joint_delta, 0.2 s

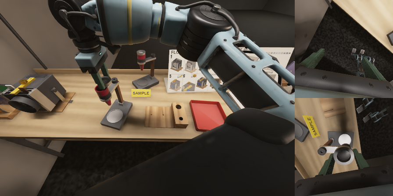R joints 130 6 -91 72 -74 96 0, 522 10 1099, -1 -1 -100, -91 41 0, 53. L joints 12 118 20 101 118 -92 19, 412 467 1143, 0 0 -100, 0 -100 0, 110. Torso joints 436. Base. Head -22 48. Camera 170 -30 1345, 61 -25 -75, -38 -92 0

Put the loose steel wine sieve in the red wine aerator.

R496470495470490494497490 B500500500
